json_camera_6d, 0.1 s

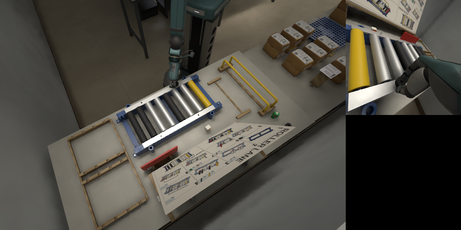R 18 -181 1002, 11 48 87, -34 84 -43, 18, tips 11 26 124, 16 61 123, 4 57 119. Base. Camera 902, -3 -44 -90
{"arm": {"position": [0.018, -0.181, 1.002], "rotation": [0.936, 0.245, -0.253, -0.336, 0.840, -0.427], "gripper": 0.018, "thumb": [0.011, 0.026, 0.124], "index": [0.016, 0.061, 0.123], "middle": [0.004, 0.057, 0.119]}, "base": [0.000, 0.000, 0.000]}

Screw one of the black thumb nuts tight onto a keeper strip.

{"arm": {"position": [0.017, -0.183, 1.003], "rotation": [0.832, 0.324, -0.451, -0.509, 0.769, -0.387], "gripper": 0.000, "thumb": [0.027, 0.071, 0.102], "index": [0.020, 0.040, 0.113], "middle": [0.005, 0.040, 0.109]}, "base": [0.000, 0.000, -0.001]}
